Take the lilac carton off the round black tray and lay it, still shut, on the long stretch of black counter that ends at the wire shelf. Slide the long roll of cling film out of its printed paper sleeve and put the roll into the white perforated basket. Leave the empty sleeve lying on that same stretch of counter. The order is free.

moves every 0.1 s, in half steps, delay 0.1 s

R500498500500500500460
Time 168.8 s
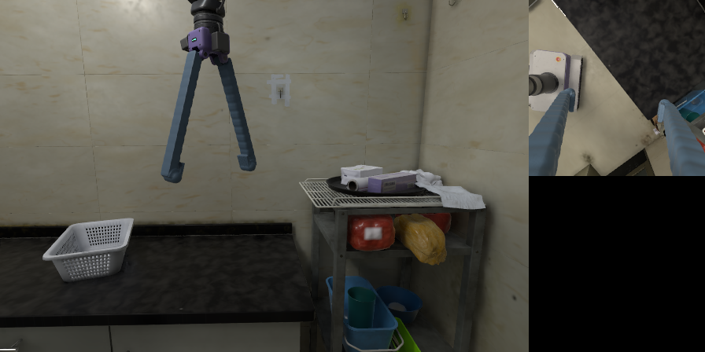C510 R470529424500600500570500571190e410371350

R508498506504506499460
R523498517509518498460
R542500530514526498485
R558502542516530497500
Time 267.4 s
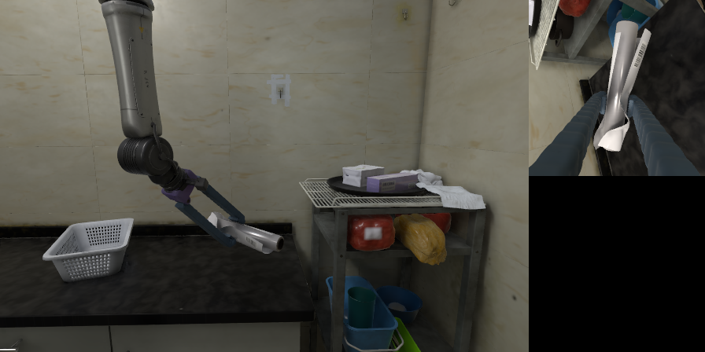C510 R474584482536566566458574448047e426408396

R467514560499518541500
R472516559495518536500
R476518558494524532500
R478522557492530531500
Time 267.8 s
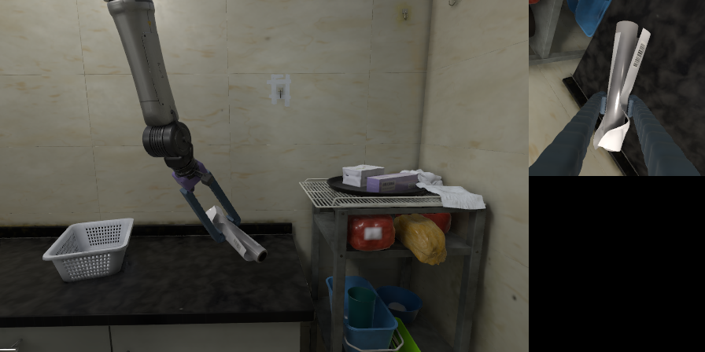C510 R467588495524577559431556455047e423406396

R478526557490530528500
R481526554487528522500
R485528547485528519500
R486530544483526514500
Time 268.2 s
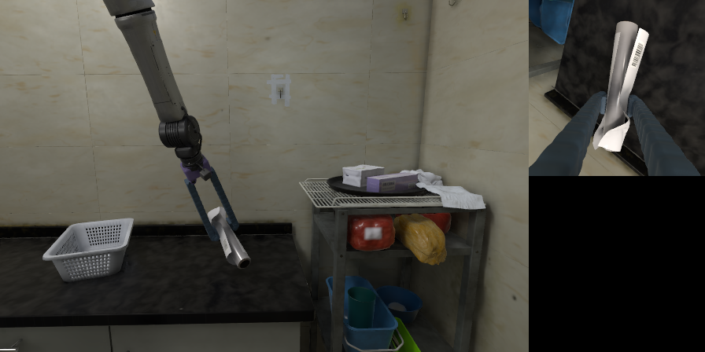C510 R463594507520587546413537468047e418411403

R490530538482522510500
R495532534480520507500
R495532531479516503500
R495532525479512497500
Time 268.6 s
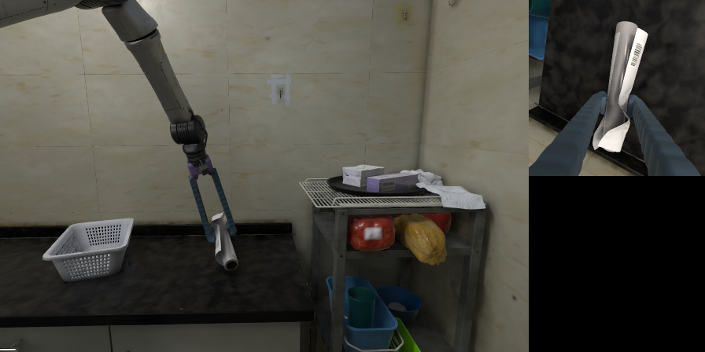C510 R460602515518594527406525477047e414423414

R496528520481508493500
R498526515483506493500
R499520511486504493500
R499514508489504494500
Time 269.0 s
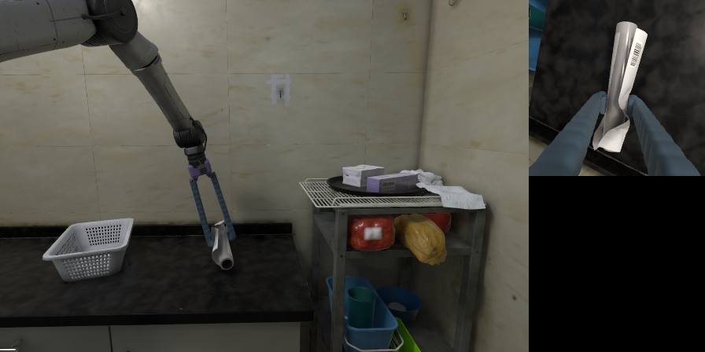C510 R459609520522597511405524480047e410439425

R501508504493502495500
R500506500497502497500
R500498500499500498500
R500496500
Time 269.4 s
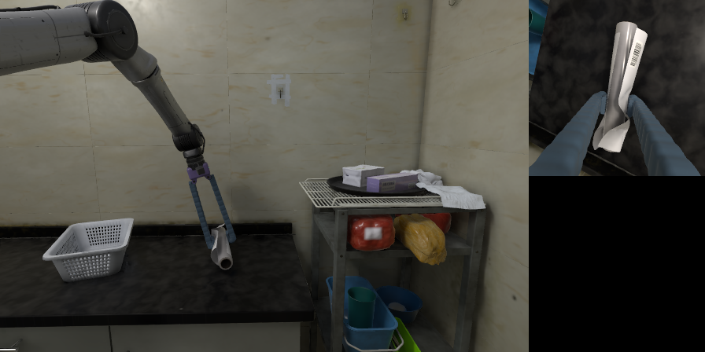C510 R459611520525597506406526480047e408447429

hold
hold
hold
R502500499
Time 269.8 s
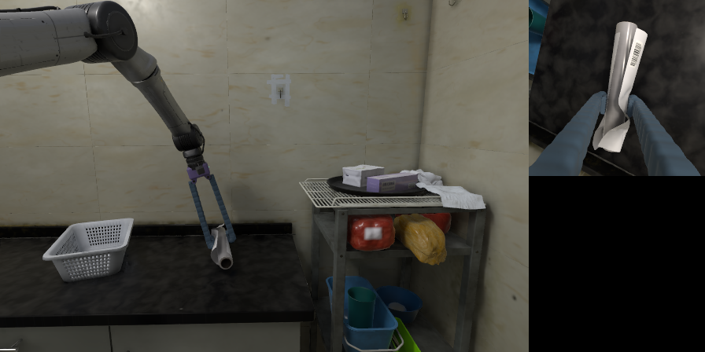C510 R459611521525597506406526480047e408447429

R502504499
R499508498
R499508498
R500508497
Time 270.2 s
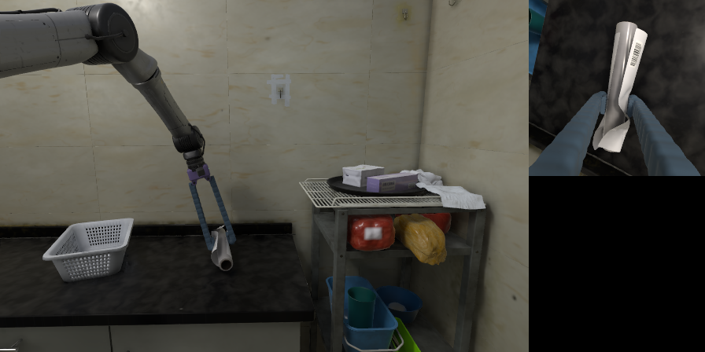C510 R459613521525597506406526480047e408448430

R502508499
R500508500
R500508500
R502492499
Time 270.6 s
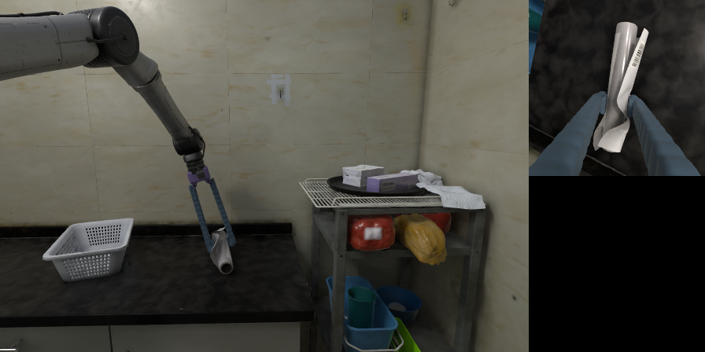C510 R459615521525597506406526480047e408450430

hold
hold
hold
hold
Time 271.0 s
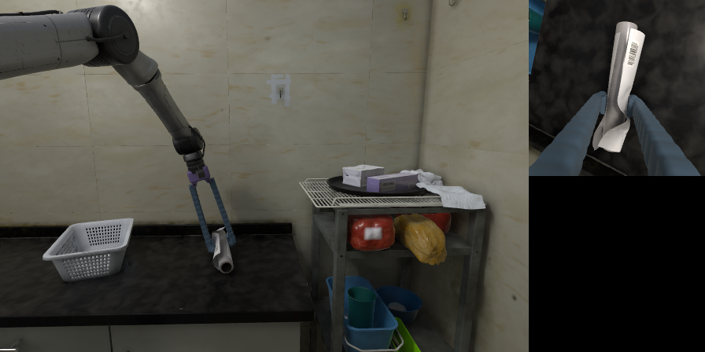C510 R459614521525597506406526480047e408449430

hold
hold
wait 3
R499498498
R499502498
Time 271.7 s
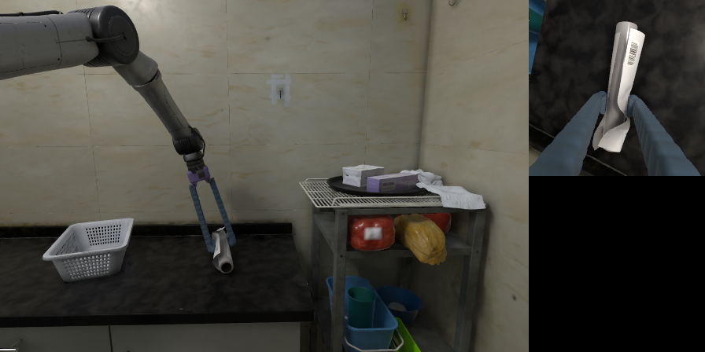C510 R459614521525597506406526480047e408449430

R500504500
R500504500
R502502499
R502504499
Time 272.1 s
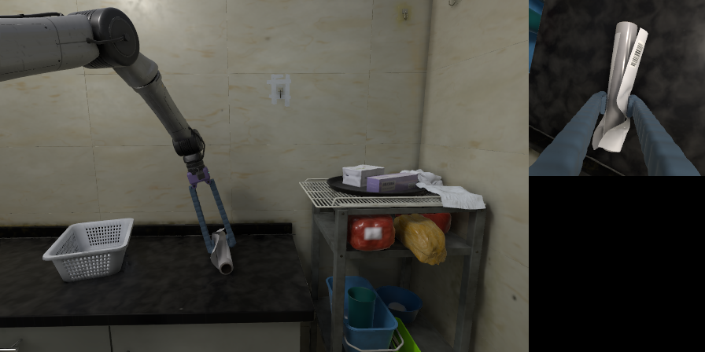C510 R459616521525597506406526480047e408450430

R502506499
R500496500
hold
hold
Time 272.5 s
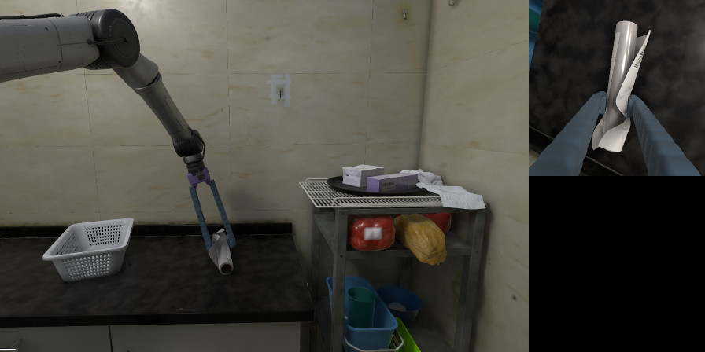C510 R459616521525597506406526480047e408450430

hold
hold
hold
R500498497500500500521
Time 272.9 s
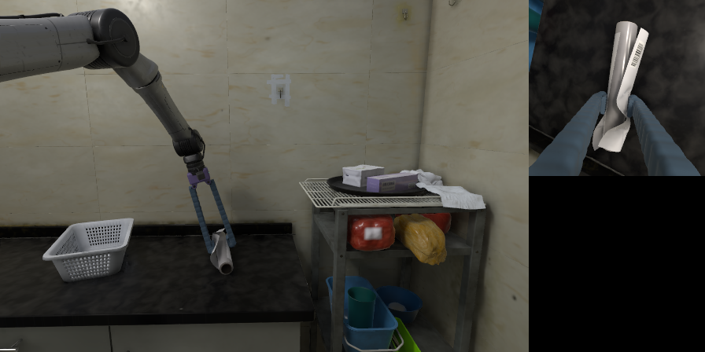C510 R459616521525597506406526480047e408450430

hold
hold
hold
hold
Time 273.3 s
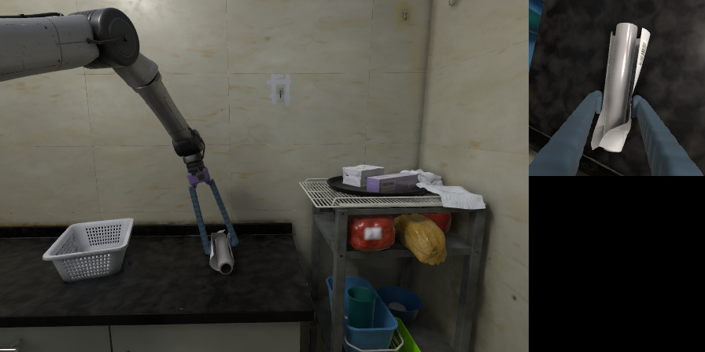C510 R459616520525597506406526480069e408450430

R500496500
R500494500
R502492499
R502490499
